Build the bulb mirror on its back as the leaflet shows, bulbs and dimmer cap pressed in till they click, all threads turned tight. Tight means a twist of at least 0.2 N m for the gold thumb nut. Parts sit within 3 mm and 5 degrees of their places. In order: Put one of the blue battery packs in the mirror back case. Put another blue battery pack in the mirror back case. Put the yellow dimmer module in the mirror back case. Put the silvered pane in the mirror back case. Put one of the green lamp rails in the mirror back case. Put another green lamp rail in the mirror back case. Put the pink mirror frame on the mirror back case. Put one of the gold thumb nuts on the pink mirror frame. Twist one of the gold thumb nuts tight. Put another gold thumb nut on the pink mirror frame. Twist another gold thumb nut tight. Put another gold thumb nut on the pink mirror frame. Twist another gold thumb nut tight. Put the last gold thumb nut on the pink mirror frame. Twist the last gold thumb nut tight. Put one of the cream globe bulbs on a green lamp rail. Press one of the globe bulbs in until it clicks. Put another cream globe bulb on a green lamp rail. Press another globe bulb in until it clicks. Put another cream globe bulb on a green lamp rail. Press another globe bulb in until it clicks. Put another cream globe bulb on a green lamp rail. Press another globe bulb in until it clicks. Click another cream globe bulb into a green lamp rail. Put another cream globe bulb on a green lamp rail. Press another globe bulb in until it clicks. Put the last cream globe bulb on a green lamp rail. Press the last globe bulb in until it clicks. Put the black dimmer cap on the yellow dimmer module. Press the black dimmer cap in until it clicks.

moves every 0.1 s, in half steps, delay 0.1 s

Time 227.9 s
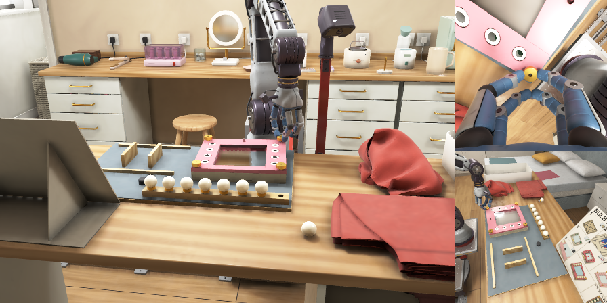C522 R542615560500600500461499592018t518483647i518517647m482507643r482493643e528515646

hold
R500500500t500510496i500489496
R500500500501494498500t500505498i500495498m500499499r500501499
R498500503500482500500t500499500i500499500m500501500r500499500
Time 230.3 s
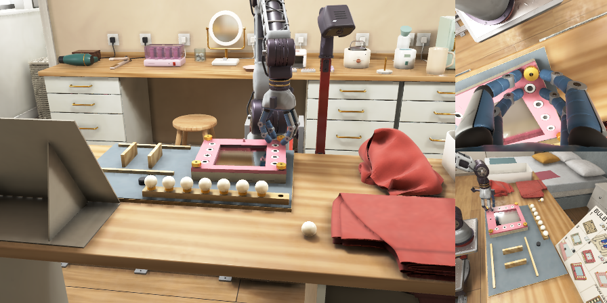C522 R536615554500600501596500472028t518478647i518522647m482522647r482478647e532513640

R520500500498384499500
R518500506498384499500
R516500509500382500500
R516500512500382500500
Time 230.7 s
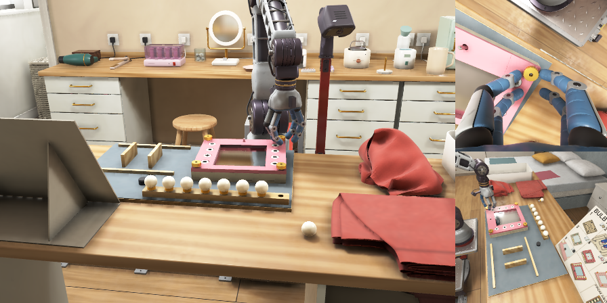C522 R540615554500600501583500556028t518478647i518522647m482522647r482478647e530513640

R512500514498388499500
R508500516498396499500
R505500511500428500500
R502500504500468500500
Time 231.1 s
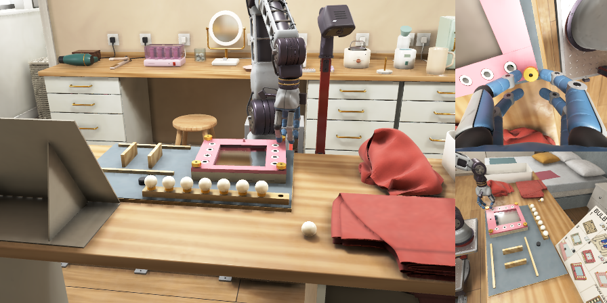C522 R542615557500600500525500597028t518478647i518522647m482522647r482478647e529514643

hold
hold
Rt500501500i500498500m500499500r500501500
R500500500500504500500t500505500i500495500m500496500r500505500
R500500500500510500500t500506500i500494500m500495500
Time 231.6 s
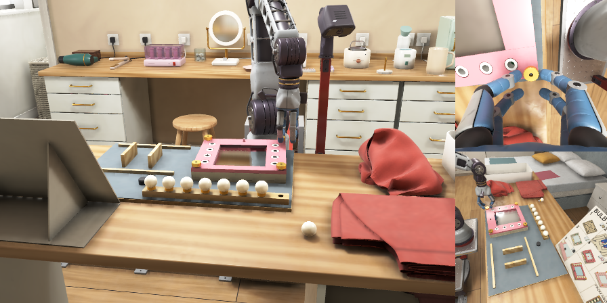C522 R542615557500600500522500597028t518478647i518522647m482522647r482479647e529514643

R498500499500520500500t500505500i500494500m500495500r500505500
R496500492500556500500t500501500i500498500m500498500r500501500
R492502487502594501500t500506497i500491496m500493497r500507497
R489502485503614500500t500512495i500484493m500487494r500514494
